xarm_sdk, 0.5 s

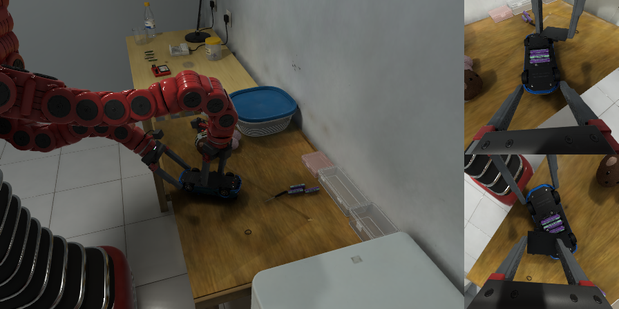R 616 -131 98, -14 10 -98, 84 53 -7, 60. L 537 -45 45, 64 -35 -68, -48 -88 0, 78. Camera 460 -881 776, 22 76 -62, 96 -29 -2
right.set_servo_cartesian([616.0, -131.2, 97.5, -176.1, -9.5, 121.5])
right.set_gripper_position(637)
left.set_servo_cartesian([536.5, -45.2, 45.3, 179.7, -47.0, -28.4])
left.set_gripper_position(826)

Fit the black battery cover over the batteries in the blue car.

right.set_servo_cartesian([607.1, -90.9, 97.8, -177.2, -13.0, 146.0])
right.set_gripper_position(536)
left.set_servo_cartesian([536.5, -45.3, 45.2, 179.6, -47.0, -28.3])
left.set_gripper_position(743)
